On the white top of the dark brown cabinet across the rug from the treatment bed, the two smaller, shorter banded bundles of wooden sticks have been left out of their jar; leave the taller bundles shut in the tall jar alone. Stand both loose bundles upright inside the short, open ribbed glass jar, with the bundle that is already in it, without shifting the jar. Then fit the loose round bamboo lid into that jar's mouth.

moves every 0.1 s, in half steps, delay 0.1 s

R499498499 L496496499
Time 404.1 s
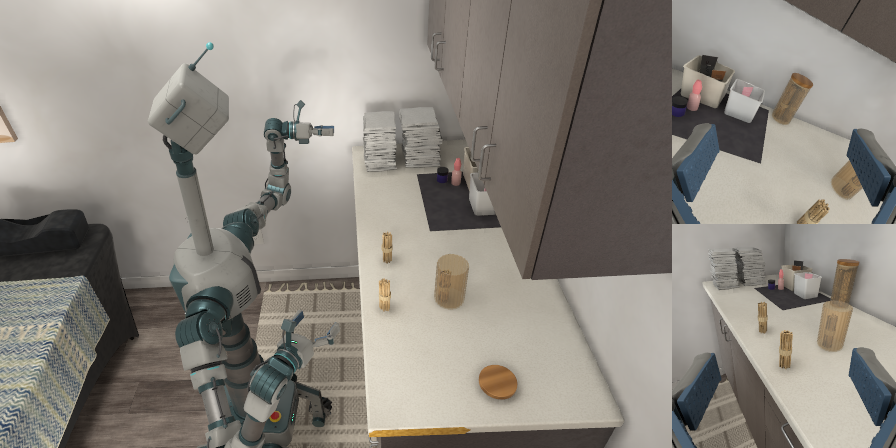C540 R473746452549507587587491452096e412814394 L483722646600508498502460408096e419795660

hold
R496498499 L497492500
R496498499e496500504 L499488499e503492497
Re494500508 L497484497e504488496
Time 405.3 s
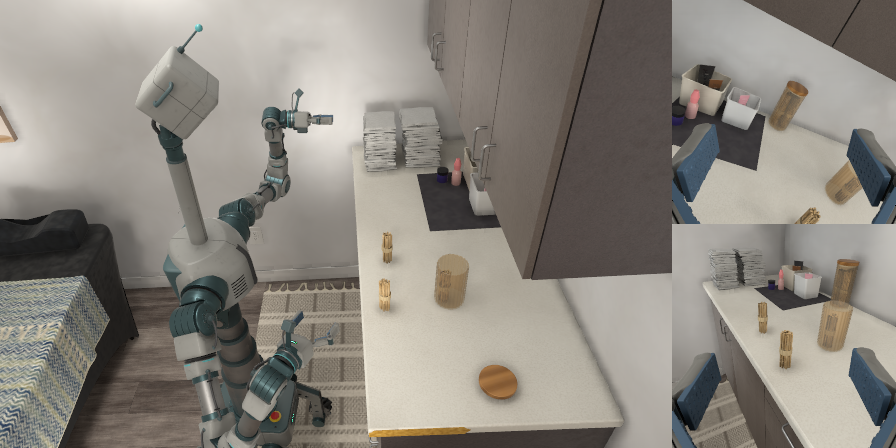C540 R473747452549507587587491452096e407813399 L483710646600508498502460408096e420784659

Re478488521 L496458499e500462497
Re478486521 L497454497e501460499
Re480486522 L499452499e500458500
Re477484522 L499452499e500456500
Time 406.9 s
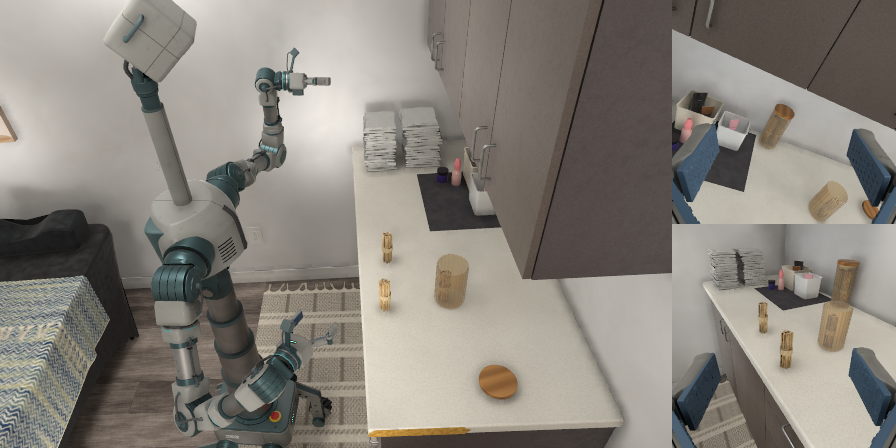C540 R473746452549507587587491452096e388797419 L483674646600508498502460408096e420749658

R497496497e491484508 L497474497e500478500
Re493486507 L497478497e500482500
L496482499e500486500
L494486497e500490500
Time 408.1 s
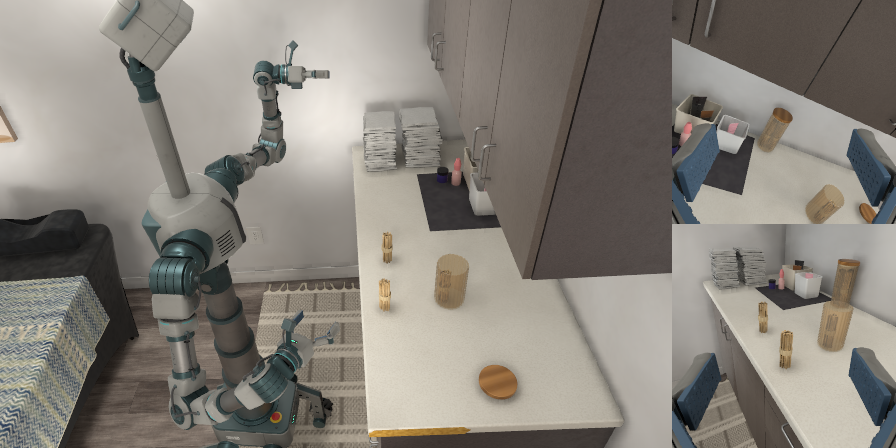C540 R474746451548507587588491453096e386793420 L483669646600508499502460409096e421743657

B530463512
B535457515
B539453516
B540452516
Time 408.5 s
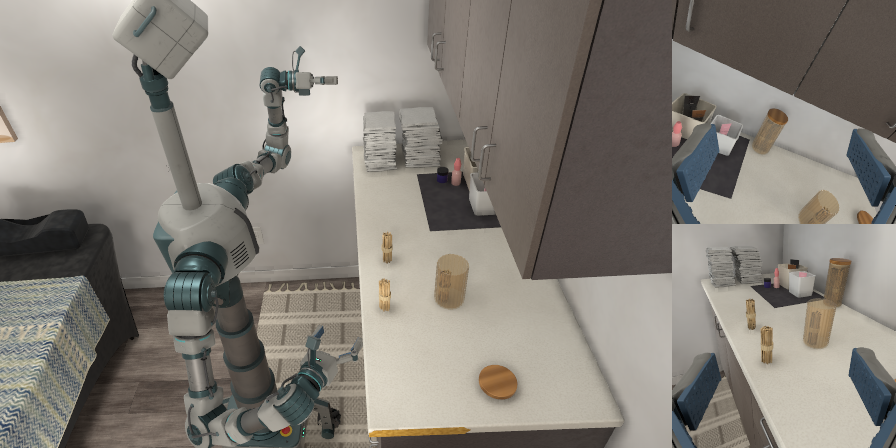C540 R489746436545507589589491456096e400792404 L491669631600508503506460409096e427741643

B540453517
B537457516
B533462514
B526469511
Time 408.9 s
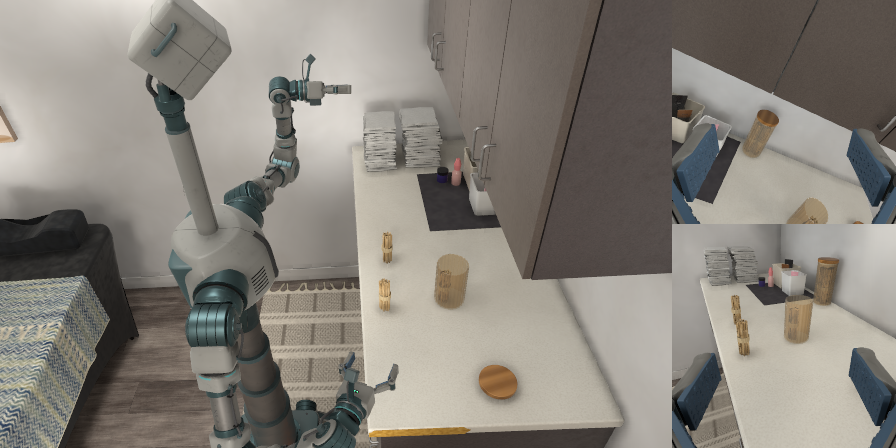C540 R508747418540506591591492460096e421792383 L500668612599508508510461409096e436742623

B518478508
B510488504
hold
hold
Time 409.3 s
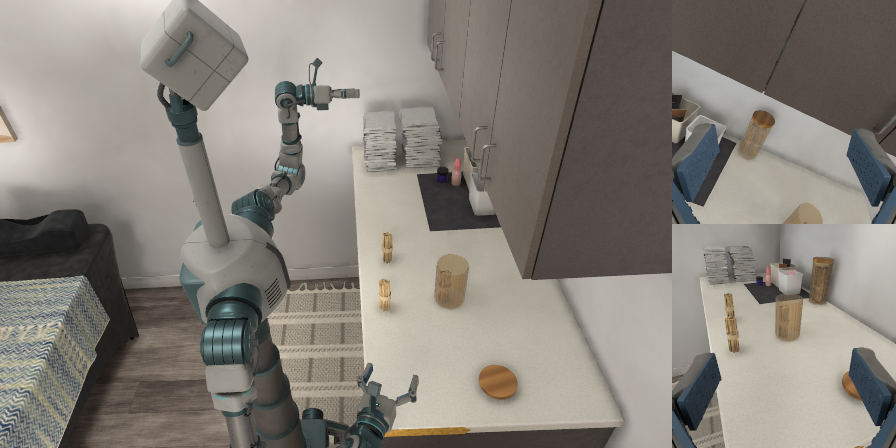C540 R516747412538506592592491462096e432793374 L505668606599508510512461409096e441743613

hold
hold
hold
hold
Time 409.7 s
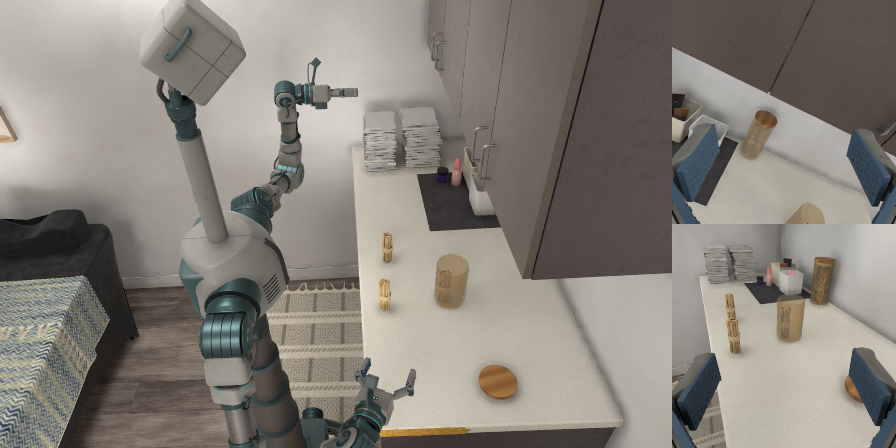C540 R515746415538507592592491462096e432793374 L504669610599508510512460409096e441743613

hold
hold
hold
hold
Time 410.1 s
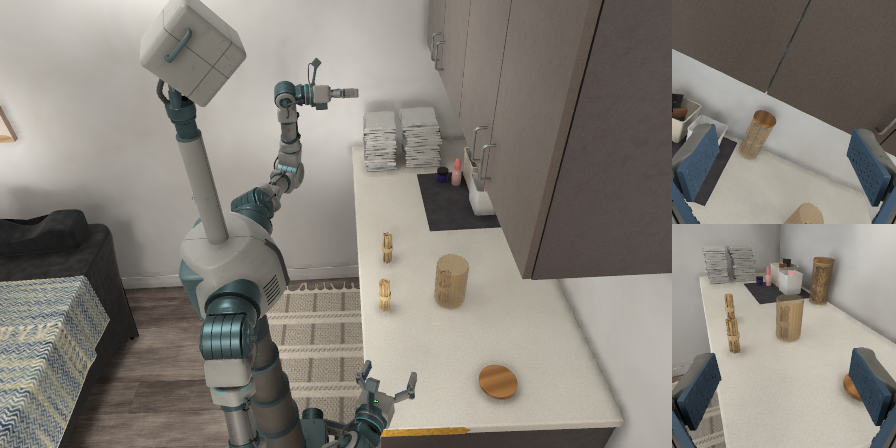C540 R516746413538507592592491462096e432792374 L504669608599508510512460409096e441743613

L503522494503502506500
L506550486504504513497
L510574479505506517500
L513588476507506521496
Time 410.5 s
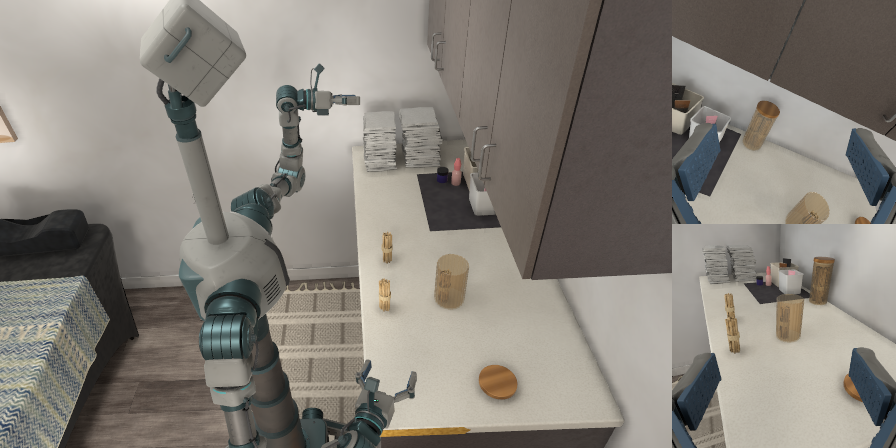C540 R516746414538507592592491462096e432792374 L505676606599513508512463408093e442746612

L516596476510506524500
L517600478508508526500
L520600481508508526500
L521598485510508524496
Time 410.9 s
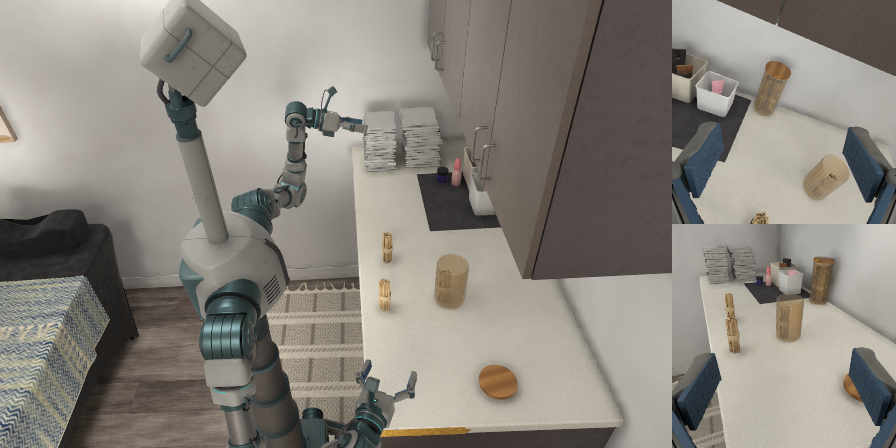C540 R516746414538507592592491462096e432792374 L509698602595530504513471405091e442758607

L523598486510508524500
L523598486508508526500
L523598483508508526497
L522598482508506523495
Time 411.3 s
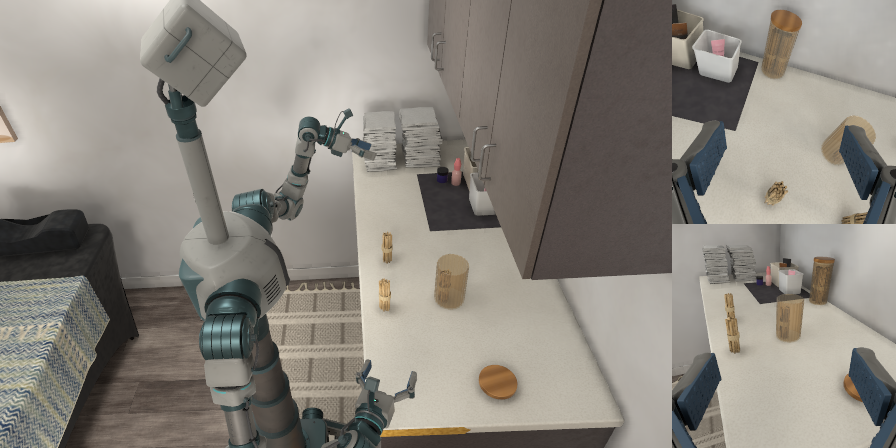C540 R516746414538507592592491462096e432792374 L514717600590544501512478403087e437768601

L517596478508506523500
L516596473508508526500
L513596471508508526500
L510594470508506523496
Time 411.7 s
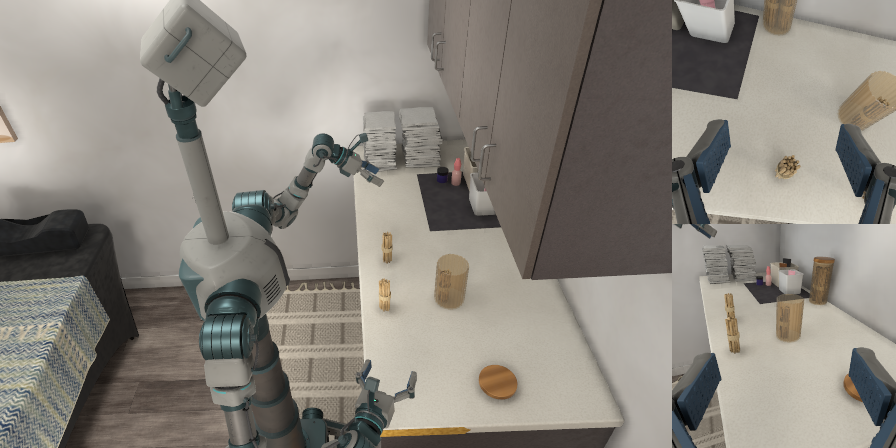C540 R516746414538507592592491462096e432792374 L519742595579561500510488401082e432774597

L508596468508506523500e482520484
L505596465508508523500e485518484
L503592463508508523500
L501590463508506523497
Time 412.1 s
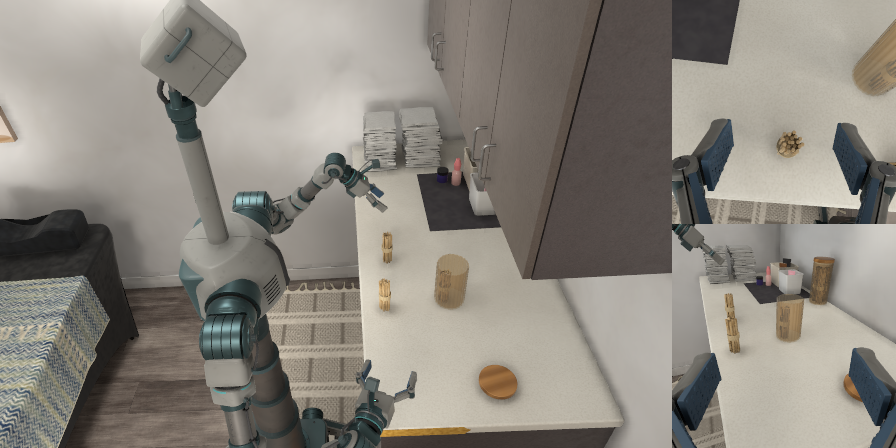C540 R516746414538507592592491462096e432793374 L521764588567574500506495400078e427778594

L498570472505506517500
L496550479504504513500
L497524489
hold
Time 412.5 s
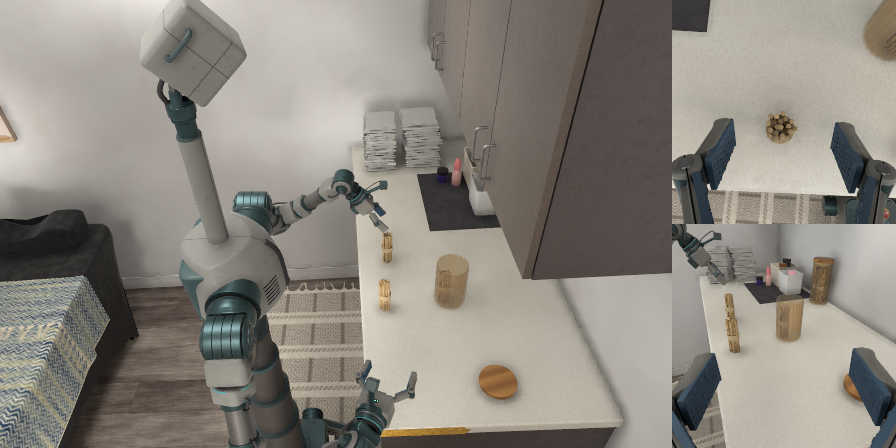C540 R516746414538507592592491462096e432792374 L522779582558581501503500400075e425779593

hold
hold
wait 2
L497494497
hold
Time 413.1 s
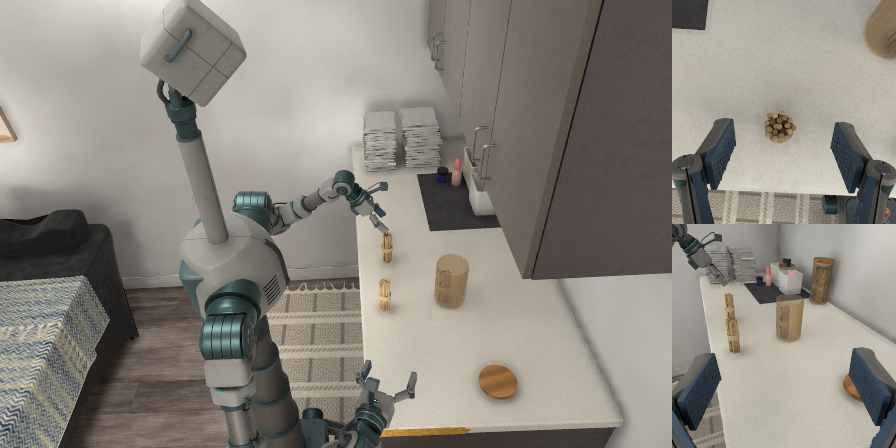C540 R516746414538507592592491462096e432792374 L522779582558581501503500400075e425779593

L497494497
hold
hold
L500502500500500508497
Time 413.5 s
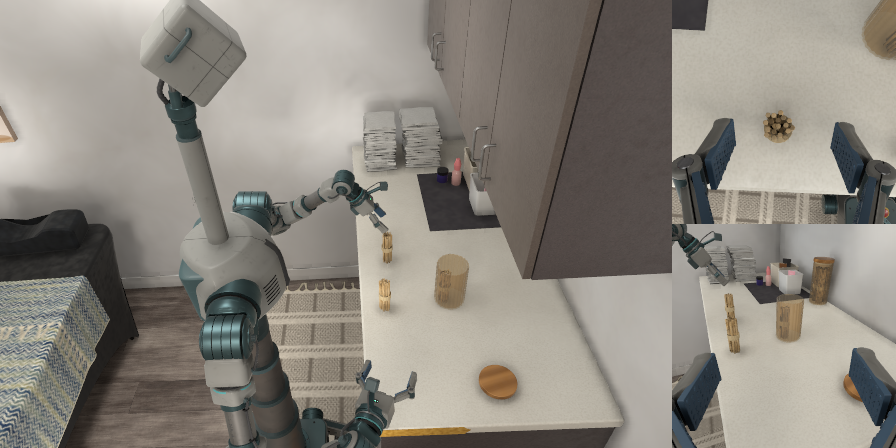C540 R516746414538507592592491462096e432792374 L522778582558581501503500400075e425779593

L503508500500500520500
L508514500500502528500e543464530
L510516502499502531495e545446540
L507516502499500534500e546440542
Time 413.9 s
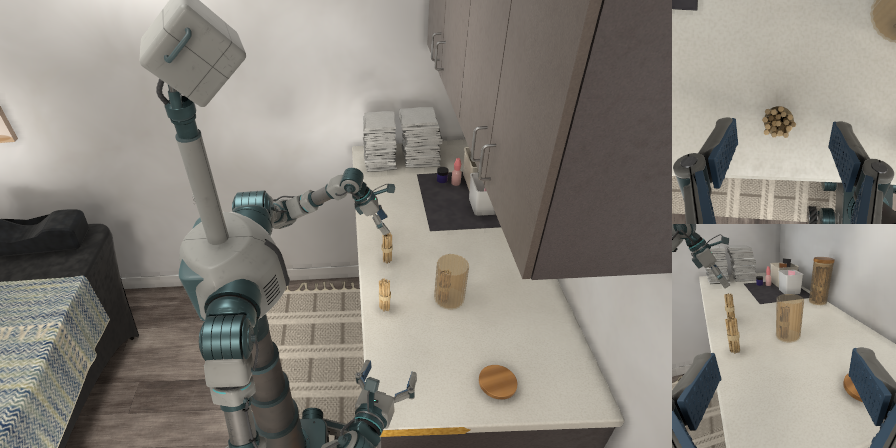C540 R516746414538507592592491462096e432792374 L523781582545589501502500400070e431775597

L507516502498500535497e552442533
L507516502499500534500e553450524
L507516502498500532497e554458512
L504518501498500530500e548470504
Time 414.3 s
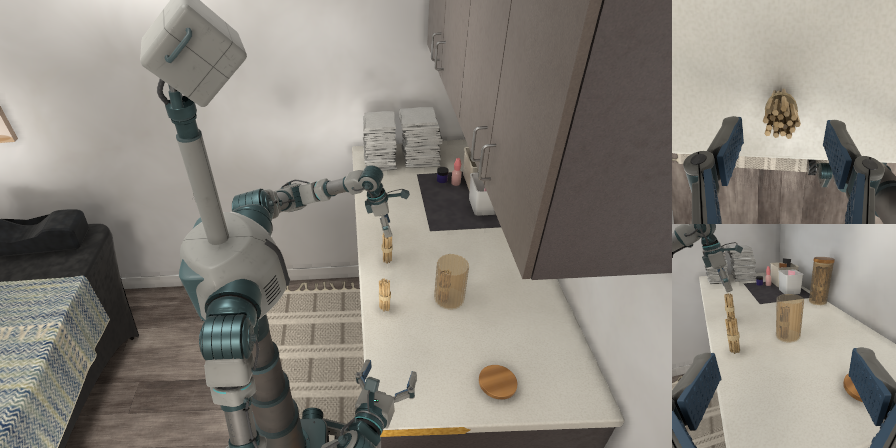C540 R516746414538507592592491462096e432793374 L525786583520598501502500400062e442762604

L503520500498500527493e542476498
L500524497500500520500e530482499
L499524499501502513500e517484503
L496516499500502506500e507492502
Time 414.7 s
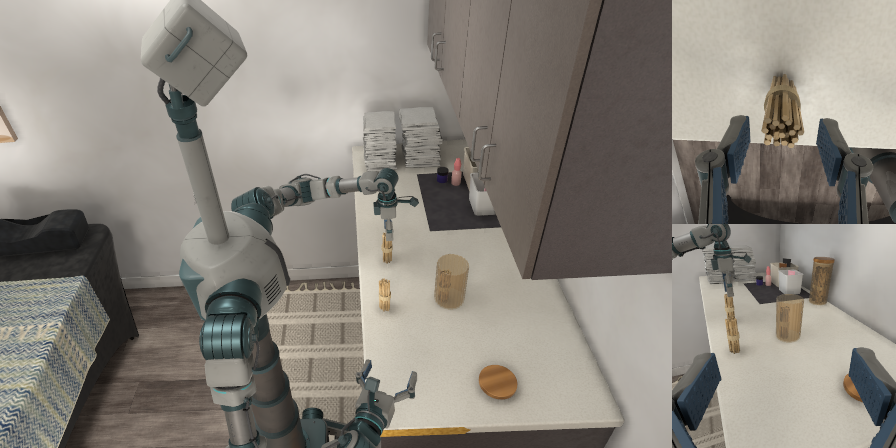C540 R516746414538507592592491462096e432792374 L526791583501600500503500400054e450757604

hold
L499496499
L499496499
L499496499500500500470
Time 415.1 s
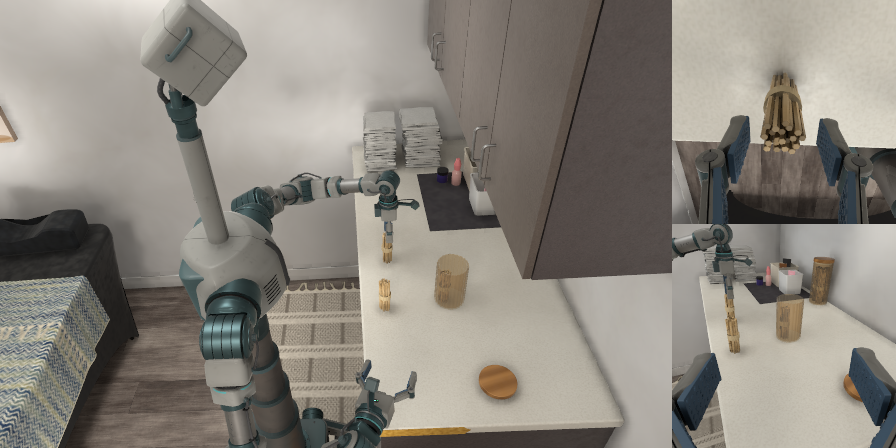C540 R516746414538507592592491462096e432792374 L526793583500600500502500400054e451755605

hold
hold
hold
L499494499
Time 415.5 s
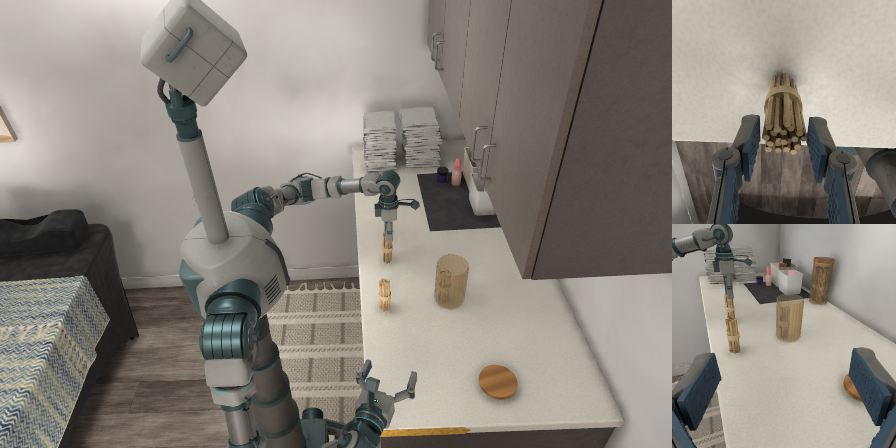C540 R516746414538507592592491462096e432792374 L526793583500600500502500400038e451755605

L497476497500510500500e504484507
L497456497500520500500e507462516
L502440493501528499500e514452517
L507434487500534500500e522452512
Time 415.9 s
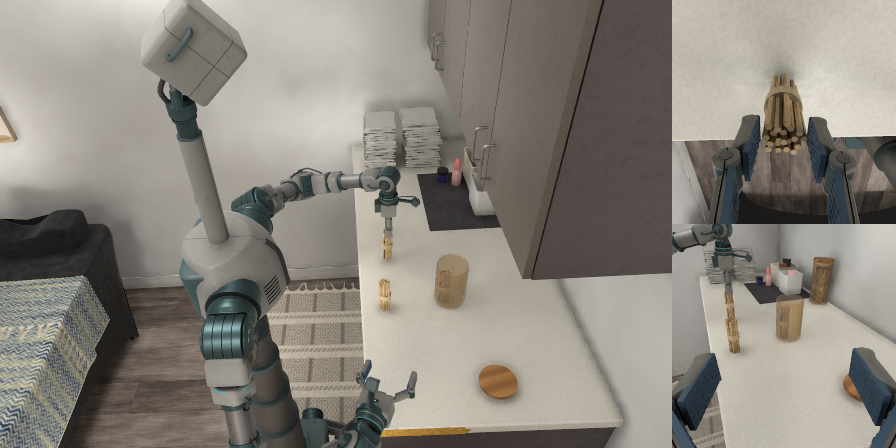C540 R516746414538507592592491462096e432792374 L526787583500600500492500400038e452751607

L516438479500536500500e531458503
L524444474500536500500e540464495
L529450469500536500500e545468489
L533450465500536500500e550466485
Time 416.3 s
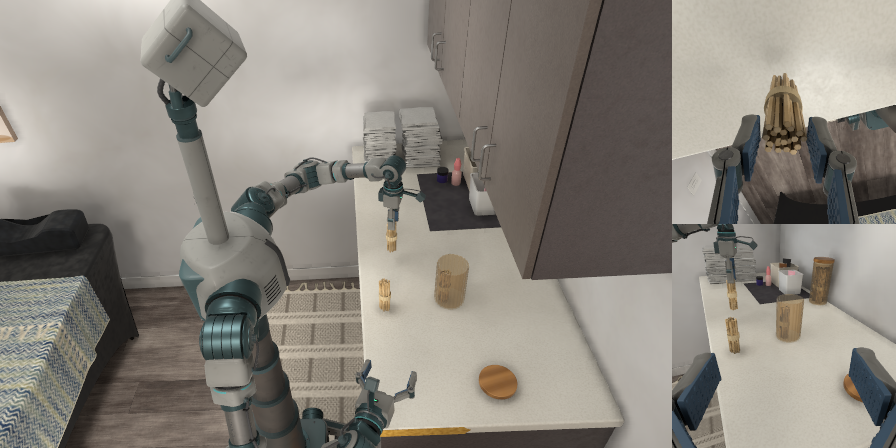C540 R516746414538507592592491462096e432793374 L531775579500600500466500406038e458742608

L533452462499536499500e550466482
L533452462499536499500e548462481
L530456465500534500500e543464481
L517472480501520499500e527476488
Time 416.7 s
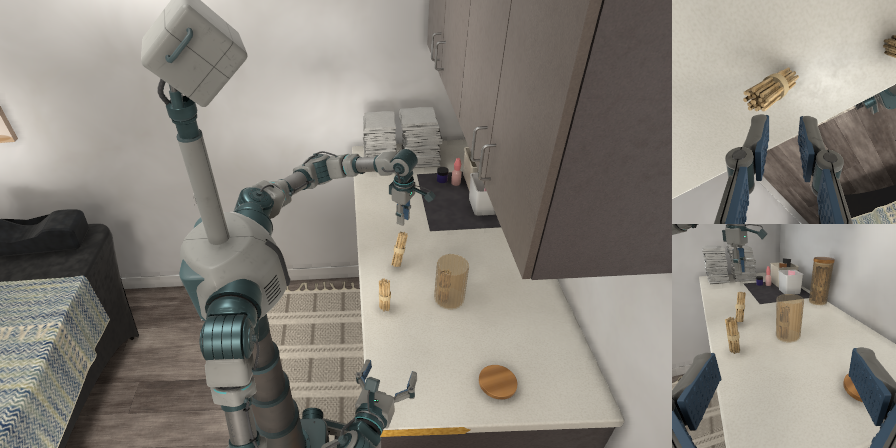C540 R516746414538507592592491462096e432793374 L538765571500600500442500419024e468734604

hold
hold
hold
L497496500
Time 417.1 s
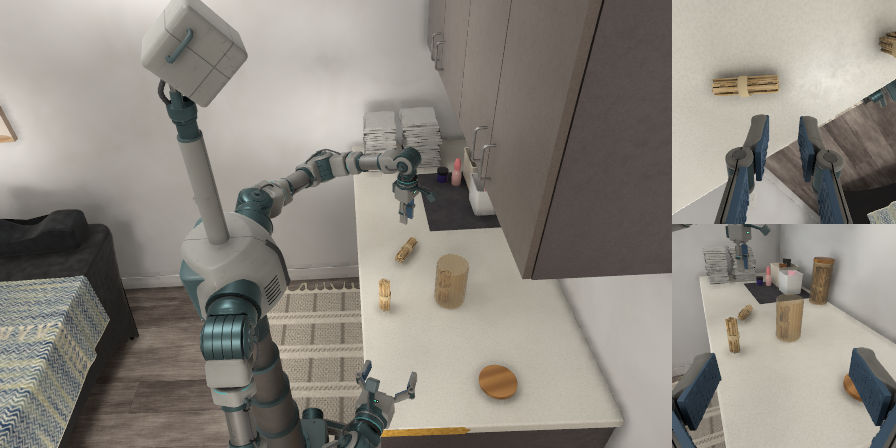C540 R516746413538507592592491462096e432793374 L540763569500600500437500422024e471731603

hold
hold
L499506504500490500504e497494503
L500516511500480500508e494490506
